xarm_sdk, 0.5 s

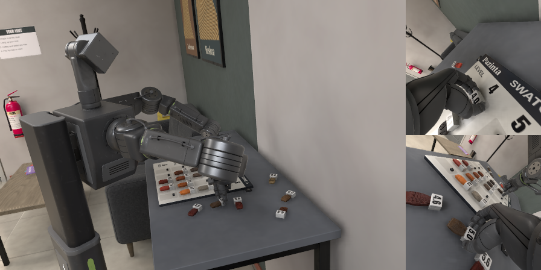R 345 -253 6, 0 0 -100, 38 92 0, 26, tips 13 17 105, 20 56 105, 5 56 106, -8 34 56, -18 33 50. L 579 36 13, 1 0 -100, -53 -85 -1, 22, tips 14 -19 105, 21 -54 104, 6 -53 104, -9 -36 47, -18 -35 43. Base. Camera -353 -1023 602, 61 73 -31, 74 -67 -11
right.set_servo_cartesian([344.9, -252.5, 6.3, 179.8, 0.2, 157.6])
right.set_gripper_position(279)
right.move_thumb(12.6, 17.3, 104.7)
right.move_index(19.8, 56.2, 105.3)
right.move_middle(5.2, 56.5, 105.5)
right.move_ring(-8.1, 33.8, 55.6)
right.move_little(-17.7, 32.8, 49.8)
left.set_servo_cartesian([578.8, 36.4, 13.0, -179.5, -0.3, -32.0])
left.set_gripper_position(228)
left.move_thumb(14.0, -19.5, 104.5)
left.move_index(20.6, -54.2, 104.5)
left.move_middle(6.0, -53.3, 104.3)
left.move_ring(-9.0, -35.9, 46.6)
left.move_little(-18.3, -34.8, 42.6)
base.move(0.0, 0.0, 0.0)

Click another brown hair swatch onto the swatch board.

right.set_servo_cartesian([347.7, -252.3, 36.6, 179.9, 0.0, 157.6])
right.set_gripper_position(79)
right.move_thumb(16.1, 49.4, 92.2)
right.move_index(17.9, 40.4, 100.0)
right.move_middle(4.6, 40.1, 98.2)
right.move_ring(-8.1, 33.8, 51.3)
right.move_little(-16.9, 32.9, 46.2)
left.set_servo_cartesian([579.0, 35.3, 13.7, -179.9, 0.2, -32.2])
left.set_gripper_position(74)
left.move_thumb(16.3, -51.4, 92.6)
left.move_index(18.4, -41.1, 100.2)
left.move_middle(4.7, -38.7, 98.7)
left.move_ring(-9.2, -36.1, 46.3)
left.move_little(-17.9, -34.8, 42.6)
base.move(0.0, -0.2, 0.0)
